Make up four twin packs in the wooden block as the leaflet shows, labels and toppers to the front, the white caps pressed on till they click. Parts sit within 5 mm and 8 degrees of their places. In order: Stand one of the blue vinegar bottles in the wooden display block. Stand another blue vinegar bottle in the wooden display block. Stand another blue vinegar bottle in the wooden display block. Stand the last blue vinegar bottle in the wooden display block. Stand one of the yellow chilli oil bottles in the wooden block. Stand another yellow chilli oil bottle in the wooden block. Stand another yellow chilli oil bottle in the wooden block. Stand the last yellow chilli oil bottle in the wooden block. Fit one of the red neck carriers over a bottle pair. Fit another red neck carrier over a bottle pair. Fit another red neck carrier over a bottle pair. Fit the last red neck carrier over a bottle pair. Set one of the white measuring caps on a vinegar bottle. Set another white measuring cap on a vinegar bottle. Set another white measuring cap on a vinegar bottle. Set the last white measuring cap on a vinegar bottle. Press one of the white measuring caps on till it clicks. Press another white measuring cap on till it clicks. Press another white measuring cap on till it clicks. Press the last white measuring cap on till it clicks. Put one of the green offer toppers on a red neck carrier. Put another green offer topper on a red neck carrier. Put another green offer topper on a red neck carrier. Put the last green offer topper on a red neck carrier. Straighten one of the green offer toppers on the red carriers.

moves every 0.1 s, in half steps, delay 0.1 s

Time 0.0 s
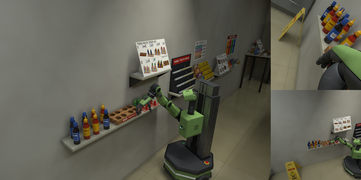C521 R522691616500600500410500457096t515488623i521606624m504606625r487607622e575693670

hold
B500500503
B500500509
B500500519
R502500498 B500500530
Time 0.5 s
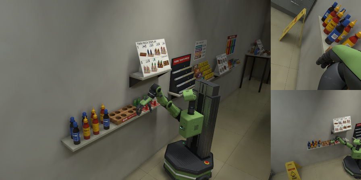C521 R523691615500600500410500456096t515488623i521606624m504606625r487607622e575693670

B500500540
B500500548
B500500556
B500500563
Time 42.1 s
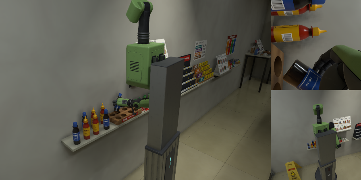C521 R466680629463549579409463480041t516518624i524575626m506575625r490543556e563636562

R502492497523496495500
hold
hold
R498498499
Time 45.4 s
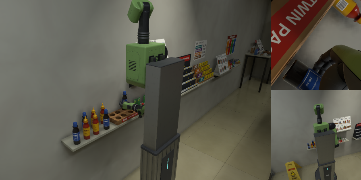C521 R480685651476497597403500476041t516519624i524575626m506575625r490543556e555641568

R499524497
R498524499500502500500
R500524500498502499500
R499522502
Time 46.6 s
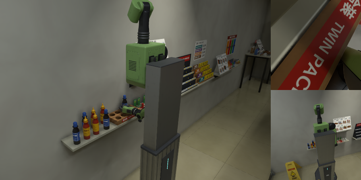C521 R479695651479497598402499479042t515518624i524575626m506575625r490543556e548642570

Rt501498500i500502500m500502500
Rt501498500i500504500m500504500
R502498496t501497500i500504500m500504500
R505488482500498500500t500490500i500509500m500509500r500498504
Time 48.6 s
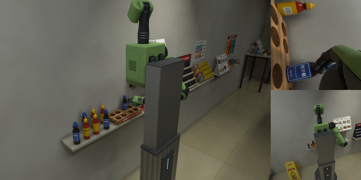C521 R498684647464558573411455492064t515507624i524586625m506586625r490540566e582628572

R528492524463510497500
R527490526464514495500
R527488526467516494500
R531488527468520492500
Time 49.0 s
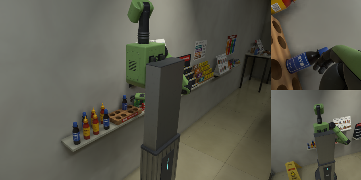C521 R504683651472577558410458512064t515507624i524586625m506586625r490540566e589621581

R533486528471522491500
R534484529473524491500
R537482528476526490500
R538480527479528489500
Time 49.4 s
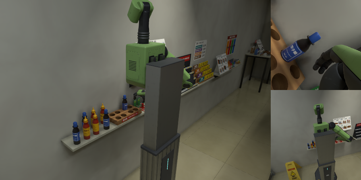C521 R512680657485589544411469534064t515507624i524586625m506586625r490540566e595613591

R534478525483528489500
R529480522487526491500
R523484517492520494500
R513492509496510495500
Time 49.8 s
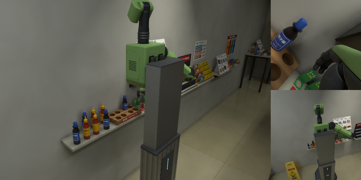C521 R520676661499594534418480554064t515507624i524586625m506586625r490540566e598603600

hold
R500500500500500500500
R498500499
hold
B497500505
B491500514
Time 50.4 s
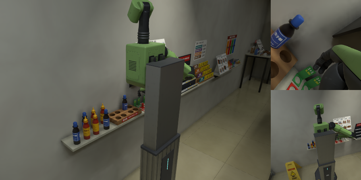C521 R521676662501594533419481556064t515507624i524586625m506586625r490540566e598601602

B484500525
B478499534
B472499544
R499498497 B467498552
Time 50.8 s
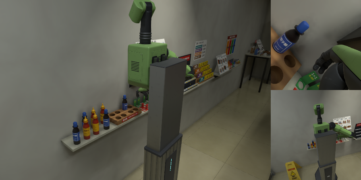C521 R516676658499594533416481551064t515507624i524586625m506586625r490540566e597601603

B462498559
B457497566
B453497571
B451497577
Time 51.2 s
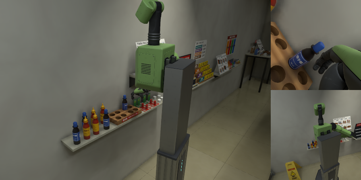C521 R505676646493594533409481536064t515507624i524586625m506586625r490540566e595601605

R500500500 B449496579
R497500500 B447496583
B446496584
R500500500500500500500 B447496583
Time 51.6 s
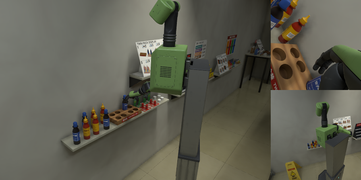C521 R494676626486594531403481514064t515507624i524586625m506586625r490540566e590601608

B448496581
B449496578
B452496574
B456496569
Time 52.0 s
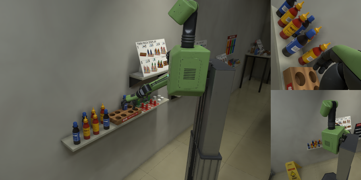C521 R488676604479594527402481490064t515507624i524586625m506586625r490540566e586602609

B460497561
B464498553
R500500502 B469498546
R500500502 B475498539
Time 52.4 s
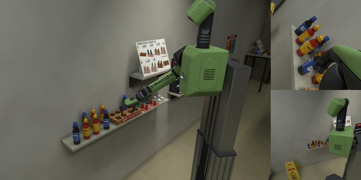C521 R486676587474594522406481472064t515507624i524586625m506586625r490540566e582602609

B482499528
B488499517
R498502500 B495499509
B505499511
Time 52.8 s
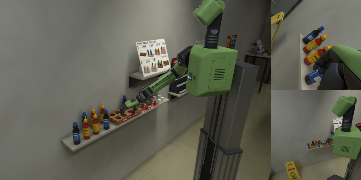C521 R488676579473594520409481464064t515507624i524586625m506586625r490540566e580601610

B518499523
B532500543
B545502562
B554503572
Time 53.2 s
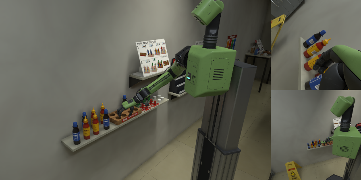C521 R479675572471594518411480460064t515507624i524586625m506586625r490540566e569601607

R494500494 B559504576
B559504576
B555504572
B548504562
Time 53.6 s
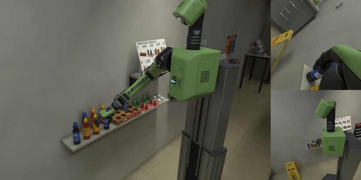C521 R443676537469594512420481443064t515507624i524586625m506586625r490540566e526601590

B537503548
B523502529
hold
R508498509
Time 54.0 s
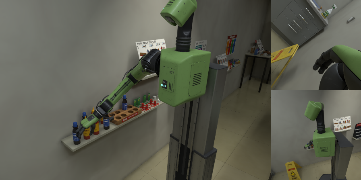C521 R424676508468594508429482432064t515507624i524586625m506586625r490540566e499601573

hold
hold
hold
hold
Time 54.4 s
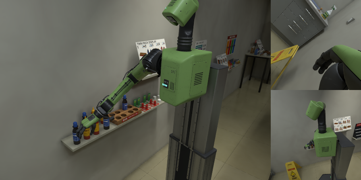C521 R425676510467594508429481432064t515507624i524586625m506586625r490540566e499601573

hold
hold
hold
hold
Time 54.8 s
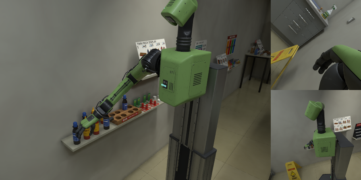C521 R424676509467594508429481432064t515507624i524586625m506586625r490540566e499601573

R487496509502510499500t500501500i500499500m500498500 B500500500
R475490522503520497500t500510500i500490500m500490500
R468484532503528497500t500504500i500498500m500498500
R462482539504534499500t500511499i500495500m500495499r500501498
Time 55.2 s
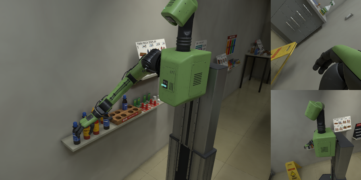C521 R422675512469594511424482437060t515509625i524584626m506583626r490540566e497600573

R459480542504538499500t500503500i500495500m500495500r500501500
R461480543502540501500t500504500i500495500m500495500r500500501
R463480541499540502500i500499500m500499500
R466480540499540504500t500511499i499495499m500496499r500500499
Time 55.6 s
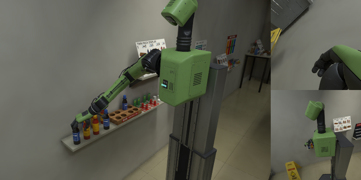C521 R414671521474594520411484458045t515517624i524577626m506577625r490541565e492598573

R470480539499540504500t500501500i500499500m500499500r500501500
R472482538498540506500t500505499i500495499m500496499r500500499
R475484536498540506500t500495500i500501500m500501500r500500501
R479486536496540505500i500501500
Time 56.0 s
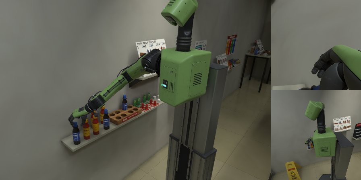C521 R408667529478594526403481486038t515521624i524574625m506575625r490541566e490598571

R484488535496540505500
R486490533494538507500
R491492533494538507500
R492494533494540507500
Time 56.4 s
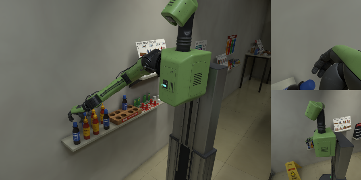C521 R405665536482594528404477515042t515518624i523575625m506575625r490541566e489601569

R493496531494540507500
R495498530494538507500
R498498529494538507500
R500498529493538508500
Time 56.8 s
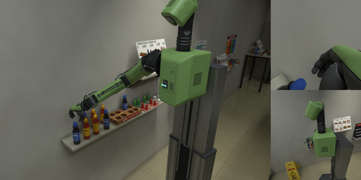C521 R404665543486595528413475542042t515518624i523575625m506575625r490541566e488605565

R500498527493538508500
R502500528493540508500
R503500526493540508500
R503500526495538509500
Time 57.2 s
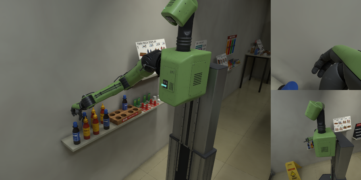C521 R404665549488596526430473566042t515518624i523575625m506575625r490541566e486608562

R503498526495538509500
R505498524495538509500
R505500524495538509500
R506500523497538510500
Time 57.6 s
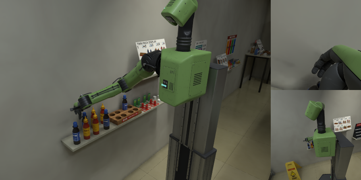C521 R404665554489596526453472584042t515518624i523575625m506575625r490541566e484610558

R506498523497538510500
R508498523499538510500
R508498523499538512500
R507498521499538512500
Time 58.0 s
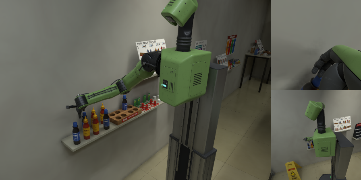C521 R405665559490596527480472594042t515518624i523575625m506575625r490541566e481612554

R507500521499538512500
R508500521501538513500
R508498521501538513500
R507498519502538513500
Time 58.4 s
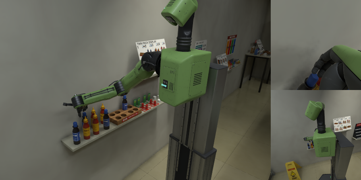C521 R407665563488595529510472595042t515518624i523575625m506575625r490541566e478613551

R507500519502538513500
R507502519502538513500
R506502516502538515500
R504502514504536516500
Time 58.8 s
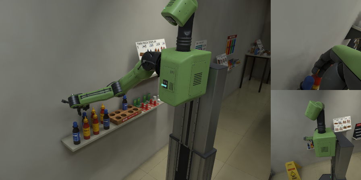C521 R408665568488593533538473589042t515518624i523575625m506575625r490541566e475614546

R504502514504536516500
R504504514504536516500
R504506509502534515500
R502508507502530513500
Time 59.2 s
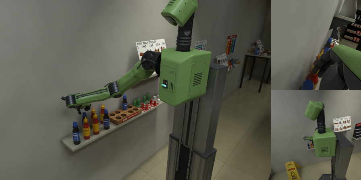C521 R409666571487591539563477574042t515518624i523575625m506575625r490541566e470613542

R501506504503524511500
R501504504502518509500
hold
hold
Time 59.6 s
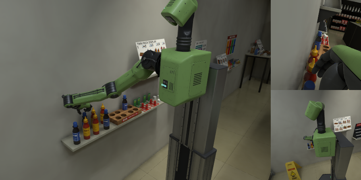C521 R409667572487589543577482561042t515518624i523575625m506575625r490541566e466612537

hold
R499516504499500502500t500505500i500496500m500496500
R499530510497498503500
R499532510497498503500i500496500m500496500
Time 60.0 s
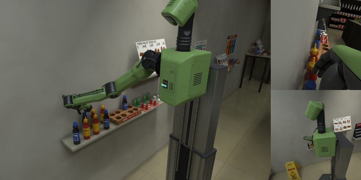C521 R409669573486590542578484560039t515520624i523573625m506574625r490541566e466611537

R498524506497498503500t500503500i500496500m500496500
R498514501t500503500i500496500m500496500
R500504500i500496500m500496500
Rt500503500i500496500m500496500
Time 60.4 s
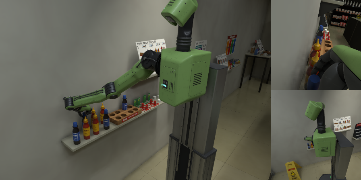C521 R408674574484590541578486561029t515524624i523568625m506569625r490541566e466612536

Rt499503500i500496500m500496500
Rt499503500i500495500m500496500
Rt500503500i500495500m500496500
Rt500499500i500501500m500496500
